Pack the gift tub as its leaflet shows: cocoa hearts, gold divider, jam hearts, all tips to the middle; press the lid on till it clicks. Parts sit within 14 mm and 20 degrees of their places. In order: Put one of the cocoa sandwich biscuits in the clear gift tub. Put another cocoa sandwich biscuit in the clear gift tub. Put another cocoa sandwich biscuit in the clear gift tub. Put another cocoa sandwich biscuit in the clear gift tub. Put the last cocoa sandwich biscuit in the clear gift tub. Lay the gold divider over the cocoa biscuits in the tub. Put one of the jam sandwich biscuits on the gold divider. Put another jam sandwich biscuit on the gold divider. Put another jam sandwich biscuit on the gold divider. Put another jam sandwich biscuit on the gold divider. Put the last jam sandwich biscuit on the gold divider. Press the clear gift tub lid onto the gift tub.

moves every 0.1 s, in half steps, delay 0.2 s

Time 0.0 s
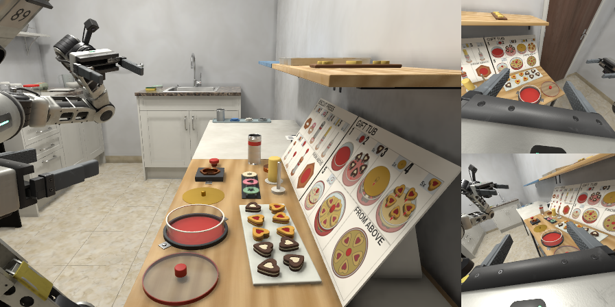C517 R439537359537507592593503462110e380594311 L434512449580529448443511418110e382544530

hold
B505500496
B517500487
B533499475
B546498465
B552498460
R501500498 B551499461
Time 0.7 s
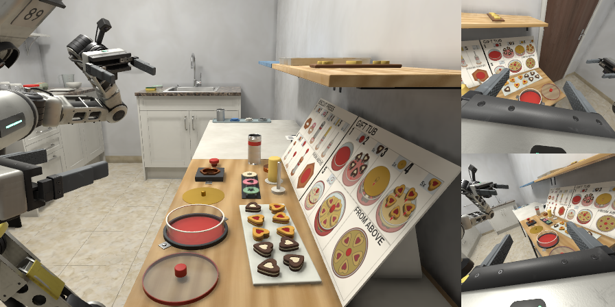C517 R448537356544507590590503456110e386594312 L448512446577529443438511422110e403544531

R498500499 B543499467
B529499477
B512499489
R496498502
hold
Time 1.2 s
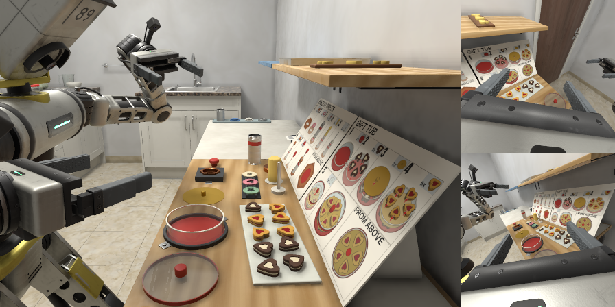C517 R462537349553507585585503447110e395594313 L472512439570529435430511429110e435544528

hold
hold
hold
R506506505500500500460 L499508504502500501500
R515514510500500500460 L499524510506502505500
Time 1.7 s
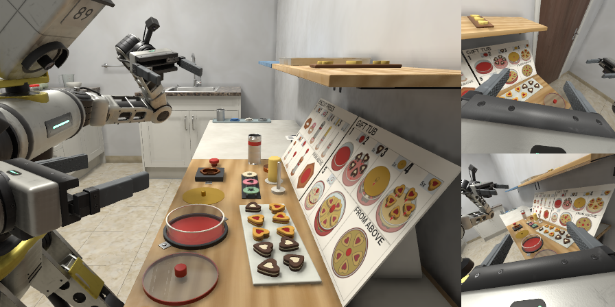C517 R461537350553507585585503447110e394594312 L471512439570529435430511429110e434544528

R536532523500500500460 L501554523512504513500
R558550535499500502482 L504582535520506520500
R572564545492500509500 L503602545524508524500
R577572549484500521500 L502612549527510527500
R578578550472502534500 L499614552526510528500
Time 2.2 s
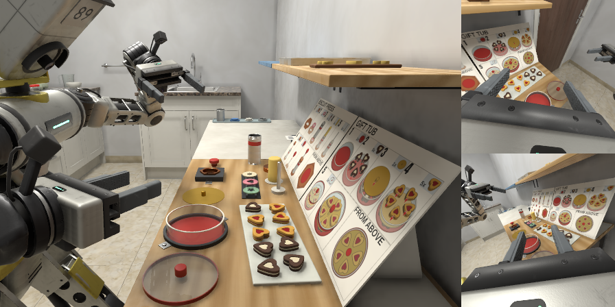C517 R473547357552510585585504447052e396596315 L471529446562547437426510434110e423550534

R577582549463502545500e576434431 L499614552526510528500
R571582544461504548500e595424440 L499608550526510525500
R568578538459508547500e607430463 L500602548526508525500
R567576532458512545500e621452505 L500592548524508524500
R567574532458512545500e627470540 L499582547523508523500
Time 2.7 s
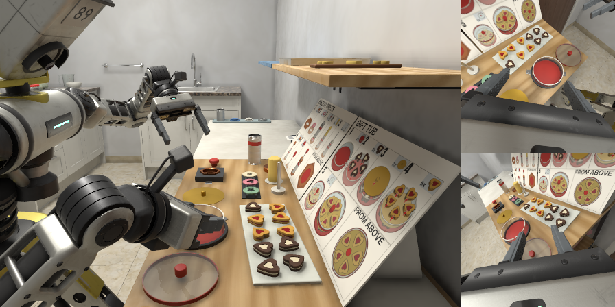C517 R492569371541554574580519442052e418580302 L471559460541574447418505443110e408552539

R569574537455514545500e630474567 L498570541518506519500
R570572538452516546500e629470587 L501558533512504513500
R570560538450516544500e621462601 L501546523508504509500
R568544538452516540500e610442605 L501534511
R563528534453516536500e594422599 L500522503
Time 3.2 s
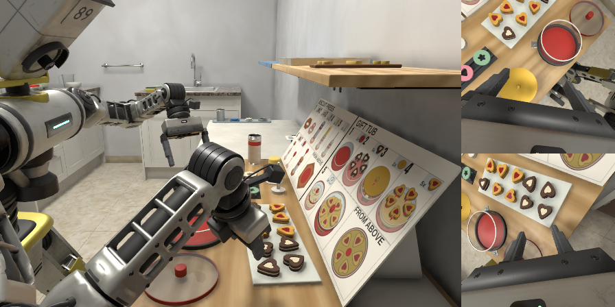C517 R511588380516591538562520425052e452572321 L471577470526586457414500449110e406553539

R556512528459514528500e577414591 L499512502
R550504525465512522500e559418594 L500506500
R545506524470512519500
R541516523477510514500
R531524516484506510500
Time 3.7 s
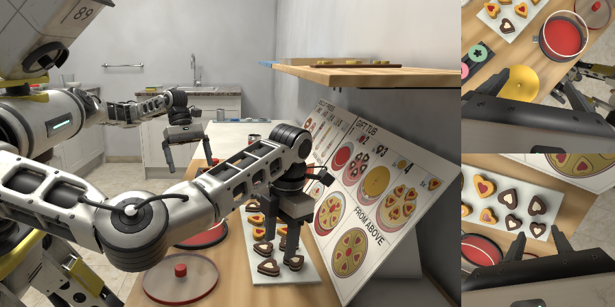C517 R526593388493600502549505413052e470552348 L471580470526587457414500449110e405553539

R518526510492502503500
R507524504
R503516500
hold
hold
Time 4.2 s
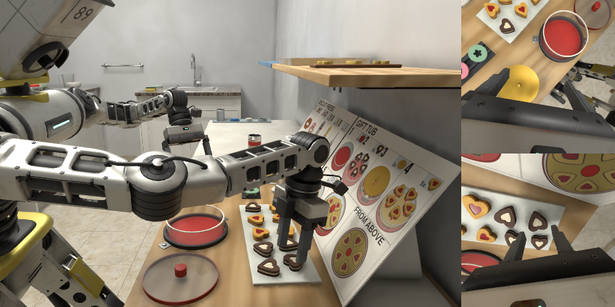C517 R530599391489599495547500412052e472548361 L471580470526587457414500449110e405553539

hold
R505508504500502500500
R507518504
R506524502
R502528501500500500497
R500522500
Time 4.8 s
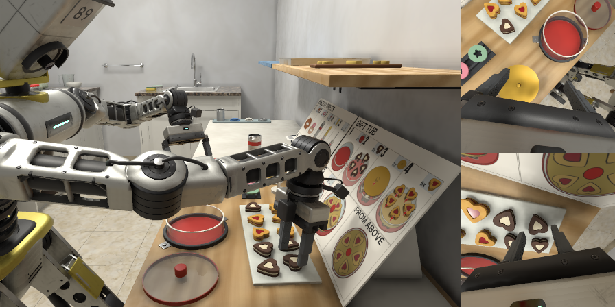C517 R531601391489599495546500411052e472548364 L471580470526587457414500449110e405553539

R500510500
R500502500500500500497
hold
R500500500500500500497
hold
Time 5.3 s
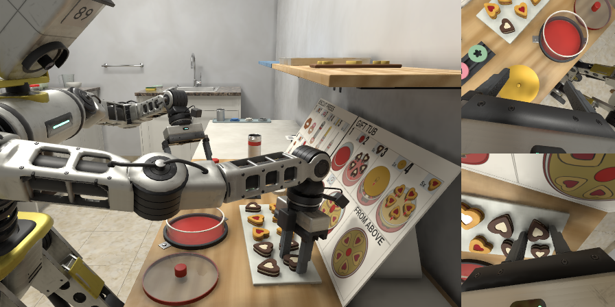C517 R531605391489599495546500411046e471549364 L471580470526587457414500449110e405553539

R500500500500500500497
hold
R500500500500500500497
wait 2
R500492500
R499480502
R488458508
R471446515500498500500
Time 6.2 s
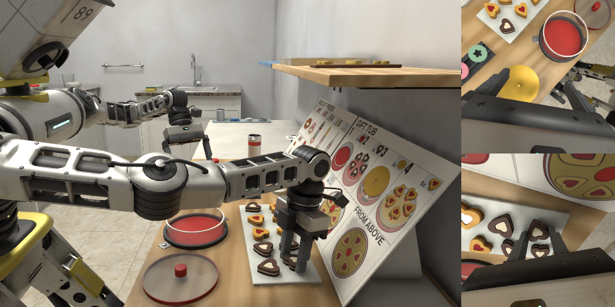C517 R531604391489599495546500411041e472548364 L471580470526587457414500449110e405553539

R445456526
R422474538500496500500e495522448
R407488546500494500500e495510451
R400496548499494502500e497496460
R398502549499494502500e500486473
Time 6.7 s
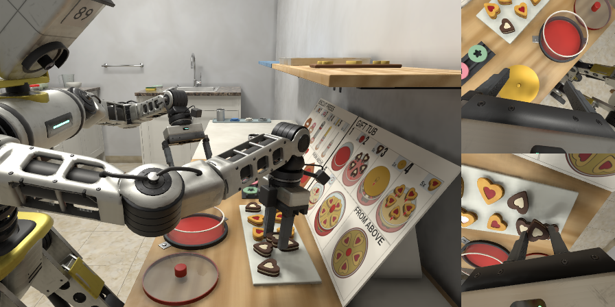C517 R517593398490599494548500412041e471551351 L471580470525587457414500449110e405553539

R397504551500494503500e503474484
R397504551502494501500e505470494
R398504549502494501500e503484503
R400504550500494503500e503498518
R404504549500496503500e505490528
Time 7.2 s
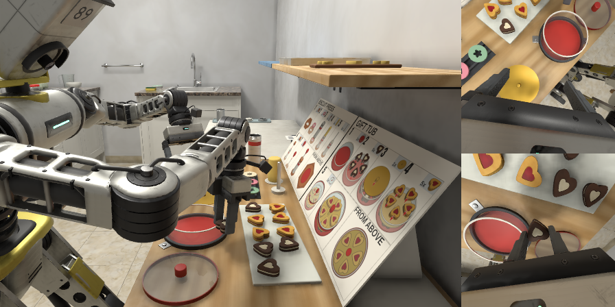C517 R490594411491599493553499415041e472546347 L471580470525587457414500449110e405553539

R422504540502496501500e505488528
R442502529500496500500e503494524
R467502516e501500517
R486500507
R496500502502500501500
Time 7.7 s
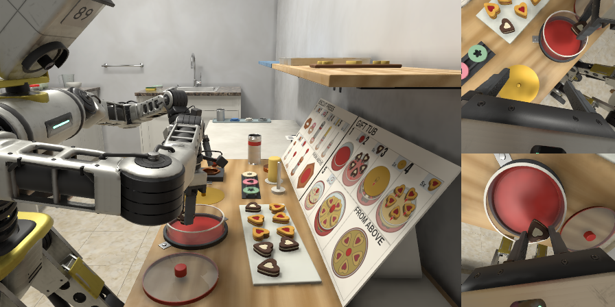C517 R469595421491599493557499418041e472545354 L471580470525587457414500449110e405553539

R499502502
hold
hold
R502506501
R502516501
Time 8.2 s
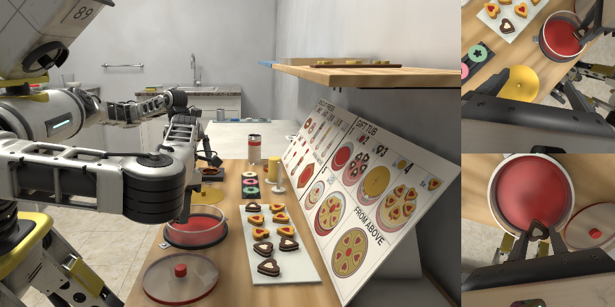C517 R468595422490599493556500417041e472545354 L471580470526587457414500449110e405553539

R498530499
R497538497
R497538497
R498534499
R500522497
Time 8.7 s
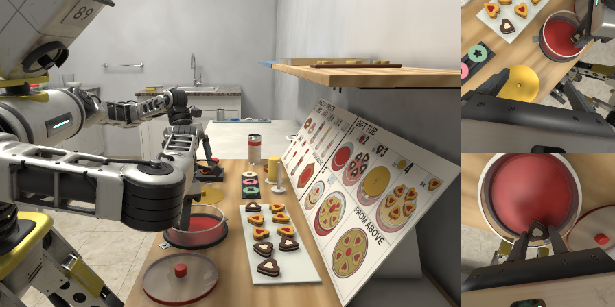C517 R467603422490599493557500418041e472549353 L471580470526587457414500449110e405553539

R500510500500500500505
R500502500
hold
hold
hold
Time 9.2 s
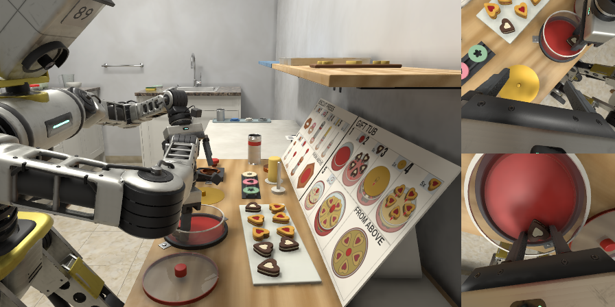C517 R467606421490599493557500418046e471550353 L471580470526587457414500449110e405553539

hold
R500492500
R500480500
R504460501
R511446499501502498506
R530454487504506493500
R550474470509512487500
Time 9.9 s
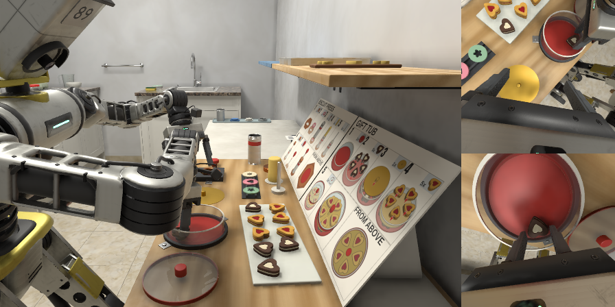C517 R468600422490599493556500417046e472546353 L471580470526587457414500449110e405553539

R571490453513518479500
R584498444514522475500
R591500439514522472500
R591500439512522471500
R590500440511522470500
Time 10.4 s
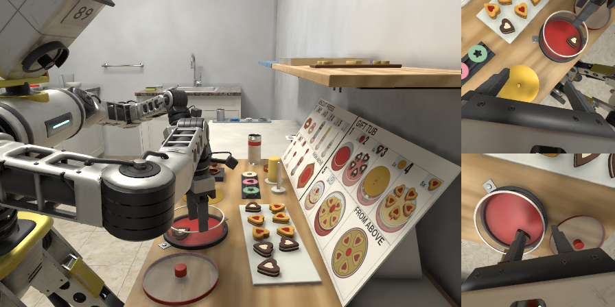C517 R485595411507600504543500410052e469544336 L471580470526587457414500449110e405553539

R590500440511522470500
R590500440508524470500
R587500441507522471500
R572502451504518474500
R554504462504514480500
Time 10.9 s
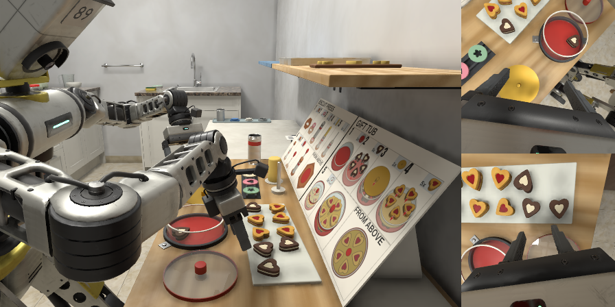C517 R510594394536593509523500403052e463545322 L471580470526587457414500449110e404553539

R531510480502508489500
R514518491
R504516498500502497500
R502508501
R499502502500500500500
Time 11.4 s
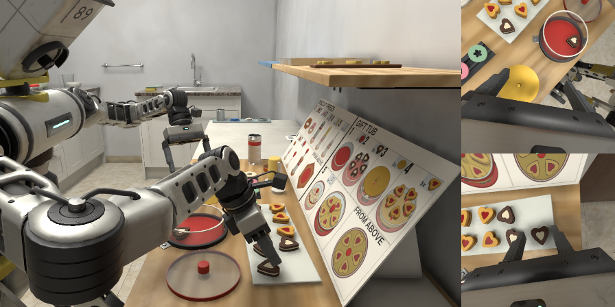C517 R520597387547588507515500401052e461547319 L471580470526587457414500449110e405553539

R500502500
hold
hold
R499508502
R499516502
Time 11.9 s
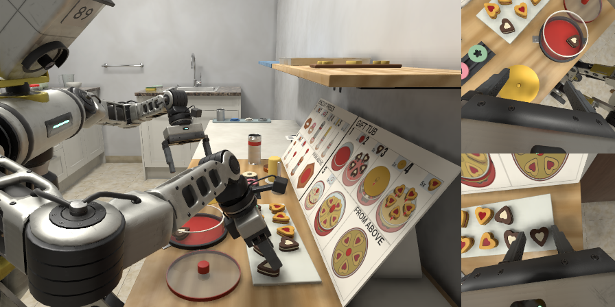C517 R521598387548588507514500401052e461547319 L471580470526587457414500449110e405553539

R500524500
R500528500500498500497
R500522500
R500510500500500500497
R500502500
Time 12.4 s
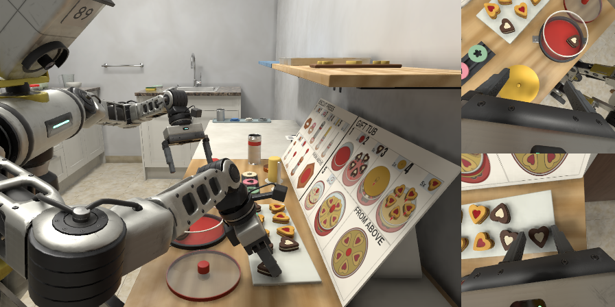C517 R520603388548588507515500401049e461550320 L471580470526587457414500449110e405553539

R500500500500500500497
hold
R500500500500500500497
hold
R500500500500500500497
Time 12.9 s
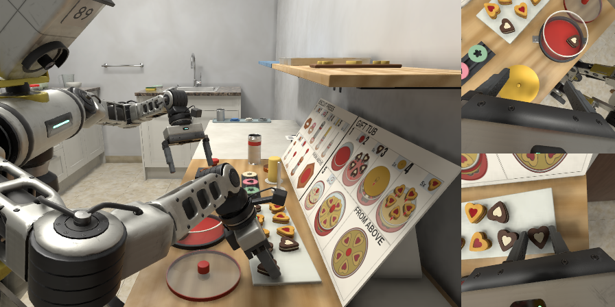C517 R520604388548588507515500401042e461550320 L471580470526587457414500449110e405553539

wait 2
R498492499
R499480502
R491460513500502500500e509476505
R476446530500504500500
R455454557500508500500
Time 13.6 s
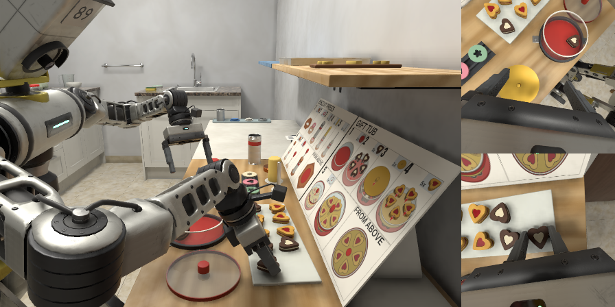C517 R520600389548588507515500401041e462548320 L471580470526587457414500449110e405553539

R436472582500510500500
R427488595500512500500
R424498598500512500500
R424506598500512500500
R427508593500512500500
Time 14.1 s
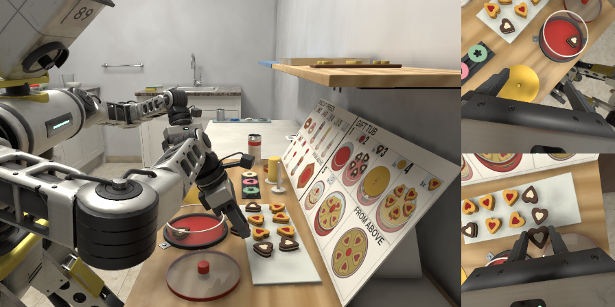C517 R503592410549587503505500400041e469547337 L471580470526587457414500449110e405553539

R440506575500510500500
R457504555499506502500
R478502531
R491502513502502501500
hold
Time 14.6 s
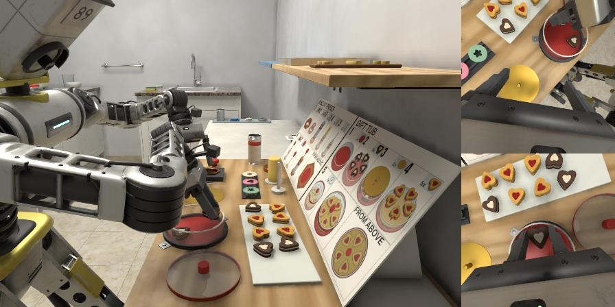C517 R489594428548587498498499400041e472550357 L471580470526587457414500449110e405553539

hold
hold
R500508500
R500518500
R501530498
R504538498
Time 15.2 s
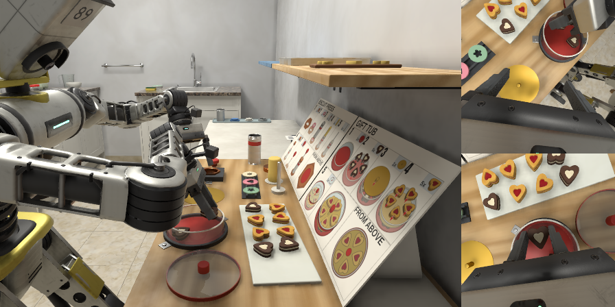C517 R488596428548588499497500400041e471551357 L471580470526587457414500449110e405553539

R507538498
R506532500
R501522498
R500510500498500499505
hold
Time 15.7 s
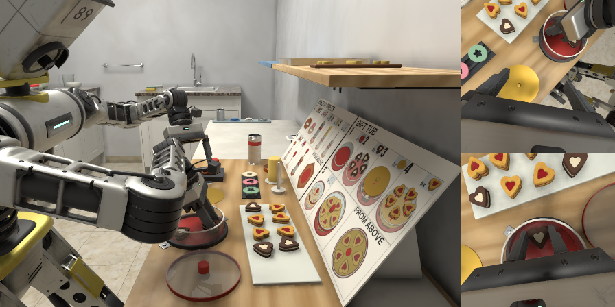C517 R489605428548588499497500400041e470555357 L471580470526587457414500449110e405553539

hold
hold
R500492500e503490500
R500480500e504484498
R497460500e506478500
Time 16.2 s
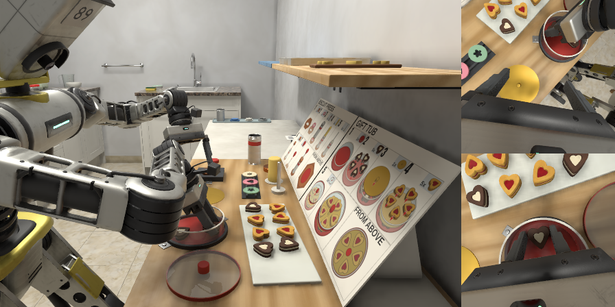C517 R489604428549587498497500400046e470554357 L471580470526587457414500449110e405553539

R500446497500502503500
R523456486502512510500
R552474474503522518500
R576488463504530525500
R585496458506534529500
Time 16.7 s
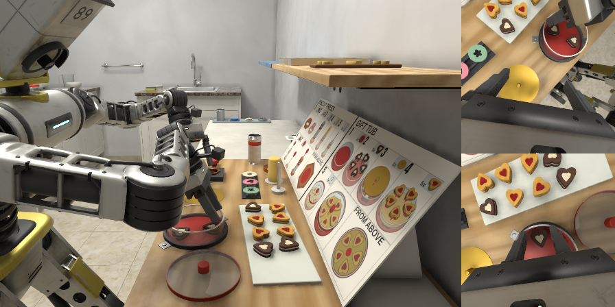C517 R494594425542591495489500401046e472549356 L471580470526587457414500449110e405553539

R591500454507536528500
R592500456510536528500
R589500456512536526500
R585500458513534525500
R573504466511528521500
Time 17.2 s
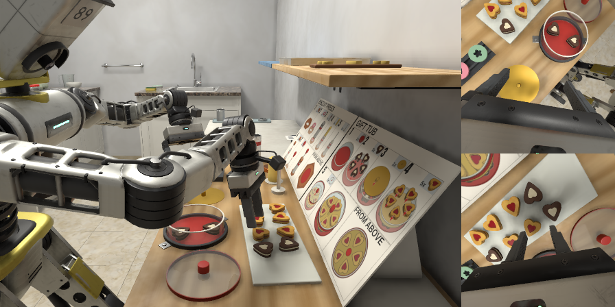C517 R519594413513599494456500410046e472547356 L471580470526587457414500449110e405553539

R558508474509522514500
R534518485506514508500
R515528492503508503500
R505524497
R503514497
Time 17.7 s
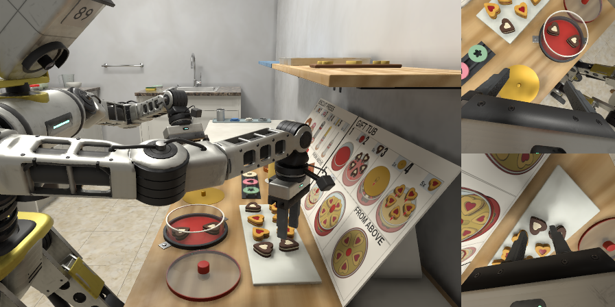C517 R531597407500600501441500419046e472544366 L471580470526587457414500449110e405553539

hold
hold
R500500500
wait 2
R500506500
R500514500
R500524500
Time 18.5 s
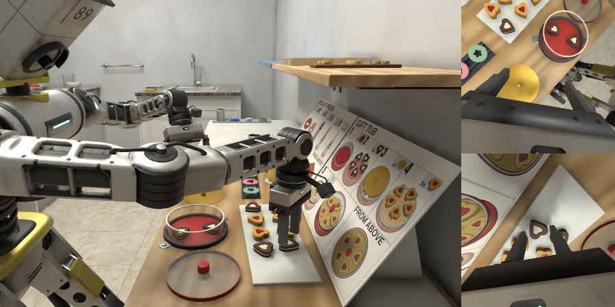C517 R532599407500600500441500420046e472545366 L471580470526587457414500449110e405553539

R500528500499498502497
R500522500
R500512503500500500497
R500504500
R500502500500500500497
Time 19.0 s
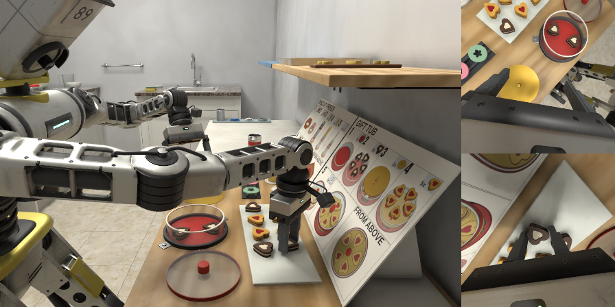C517 R532605407500600500441500419041e471547368 L471580470526587457414500449110e405553539

hold
hold
R500494500
R497482500
R488460505500502500500
R473444513500504500500
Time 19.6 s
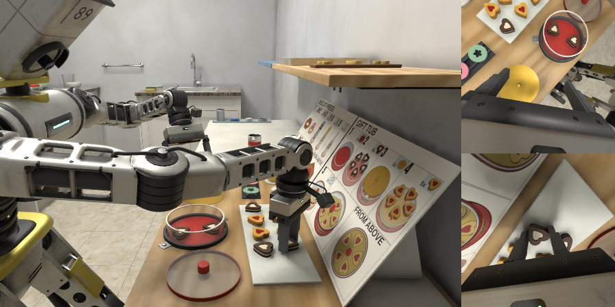C517 R531603407500600500441500419041e471547367 L471580470526587457414500449110e405553539

R445452523500508500500
R419470535500510500500
R405488542500512500500
R401496543500512500500
R401502543500512503500
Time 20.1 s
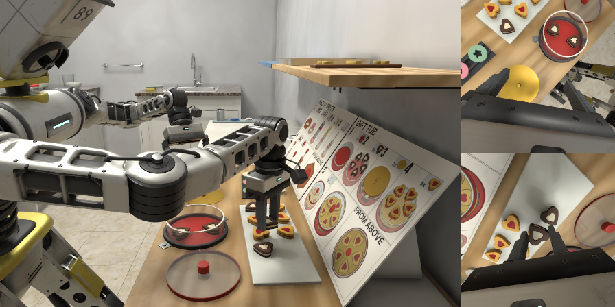C517 R515593414501600500435500424041e472548357 L471580470526587457414500449110e405553539

R402502542500512503500
R401504543500512503500e499506504
R401506546500512500500e502492510
R402506545500512500500e503488518
R406504540500512503500
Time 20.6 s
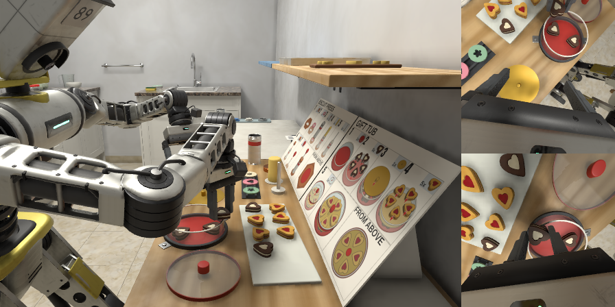C517 R488594426501600500427501432041e471550356 L471580470525587457414500449110e405553539

R424504532500510503500
R445504523500508503500
R471502515
R489500506500502500500
hold
